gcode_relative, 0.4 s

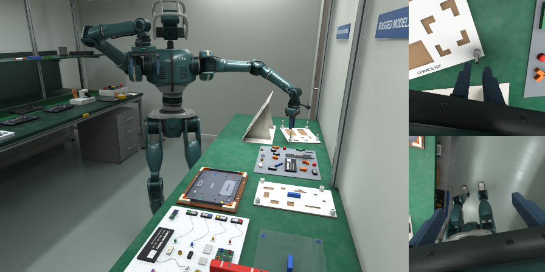R 392 -141 465, 0 0 -100, 0 -100 0, 110. L 232 720 104, -1 0 -100, 70 -71 0, 20. Base. Camera 1828 -80 616, -94 15 -32, 16 99 0

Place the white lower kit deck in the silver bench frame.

T2 G91 G1 X0.0 Y-0.2 Z-22.8
